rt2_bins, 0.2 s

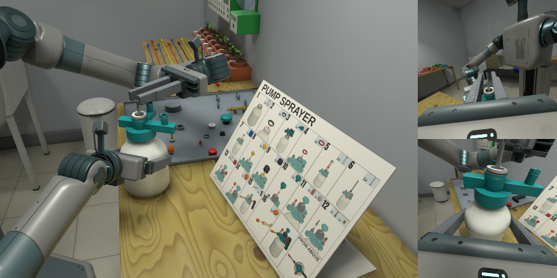R 456 188 93, 1 91 -42, 100 -1 0, 117. L 457 189 259, -48 -88 -2, -88 48 1, 25. Base. Camera 836 -485 593, -25 82 -51, 96 29 0

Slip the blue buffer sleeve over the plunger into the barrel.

0 128 128 128 128 128 128 41 123 140 134 172 123 131 206 128 128 128
